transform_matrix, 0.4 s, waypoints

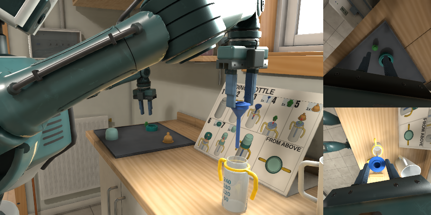R 532 -53 1146, 0 0 -100, 96 29 0, 45. L 438 687 968, 9 6 -99, 77 -63 3, 36. Base. Camera 230 -571 1244, 22 96 -19, 97 -22 0
right matrix: -0.288 0.958 0.002 0.532 0.958 0.288 0.000 -0.053 0.000 0.002 -1.000 1.146; gripper: 0.045
left matrix: 0.627 0.773 0.093 0.438 0.771 -0.633 0.061 0.687 0.106 0.034 -0.994 0.968; gripper: 0.036
base: 0.000 0.000 0.000

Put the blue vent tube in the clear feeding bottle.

right matrix: -0.288 0.958 0.001 0.532 0.958 0.288 0.001 -0.053 0.000 0.001 -1.000 1.146; gripper: 0.040
left matrix: 0.630 0.771 0.092 0.439 0.763 -0.637 0.107 0.702 0.141 0.003 -0.990 0.963
